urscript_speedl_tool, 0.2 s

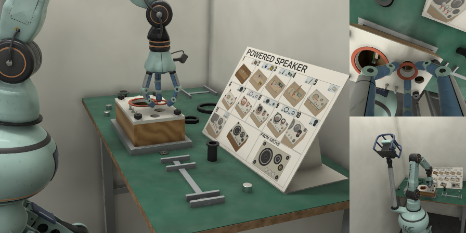R -41 358 1207, 0 100 0, 17 0 -99, 42, tips 0 -29 146, 24 13 146, -26 15 146. Base. Camera 481, 0 32 95, 100 0 0

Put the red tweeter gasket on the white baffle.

speedl(in_tool([-0.001, 0.003, 0.042, -0.01, -0.04, -0.04]), a=5)
rq_move(206)
set_thumb([0.000, 0.000, 0.000])
set_index([0.000, 0.000, 0.000])
set_middle([0.000, 0.000, 0.000])
set_base([0.000, 0.000, 0.00])
